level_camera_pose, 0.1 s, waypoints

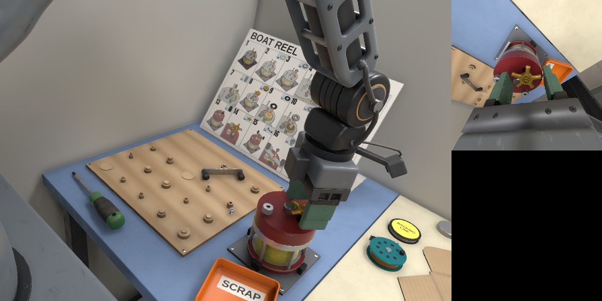R 175 332 410, -1 100 -1, 13 0 -99, 56. Base. Camera 455, 8 52 85, 99 -15 0
R544583353499600499513500401056 B500500500

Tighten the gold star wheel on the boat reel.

R544583353499600500513500401053 B500500501
